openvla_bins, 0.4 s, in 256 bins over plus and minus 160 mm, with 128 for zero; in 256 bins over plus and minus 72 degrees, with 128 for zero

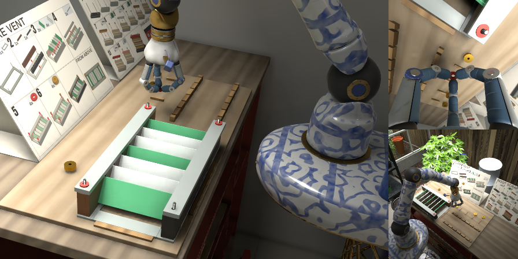R -91 -103 1364, -9 83 55, -95 -23 19, 12, tips 0 -14 132, 12 6 133, -12 7 132. Camera 707, 9 -85 -51

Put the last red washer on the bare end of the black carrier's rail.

139 165 46 133 130 126 0 128 128 128 128 128 128 128 128 128
